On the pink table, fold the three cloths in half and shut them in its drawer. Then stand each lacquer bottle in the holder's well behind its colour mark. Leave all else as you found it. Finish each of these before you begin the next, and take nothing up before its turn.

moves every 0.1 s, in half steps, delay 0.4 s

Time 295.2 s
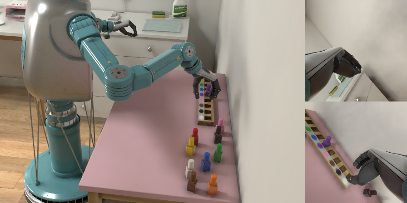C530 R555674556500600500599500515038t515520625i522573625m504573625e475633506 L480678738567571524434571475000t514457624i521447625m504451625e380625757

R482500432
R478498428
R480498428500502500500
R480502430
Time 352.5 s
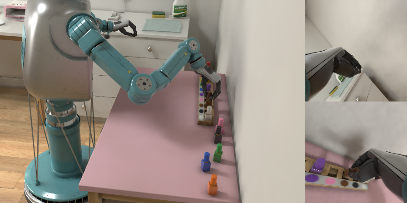C530 R565683574501600500586499450009t515532624i522557625m504555624e495656535 L480678739567571524434571475000t514457624i521447625m504451625e380625757

R500494500t500511497i499494498m500495498
hold
R500498500
hold
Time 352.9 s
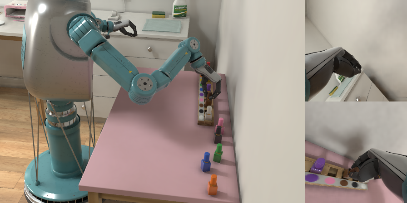C530 R564682574500600500587500450010t515532625i522558625m504556625e495656535 L480678738566571524434571475000t514457624i521447625m504451625e380625757

hold
R500500502496498500500
R499502506494496497500
R499502508492496497500
R499502506492496497500
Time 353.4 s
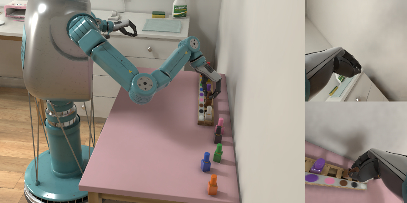C530 R564681574500600500587500450010t515532625i521558625m503556625e495656535 L480678739566571524434571475000t514457624i521447625m504451625e380625757

R500500504
hold
hold
hold
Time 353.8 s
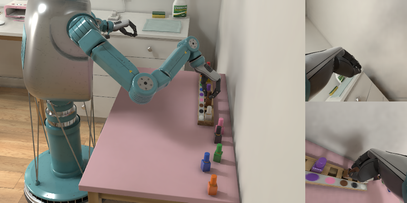C530 R564682574501600497587498452010t515532625i521558625m503556625e495656536 L480678739566571524434571475000t514457624i521447625m504451625e380625757

R498502500
hold
hold
R500502500
R500506500
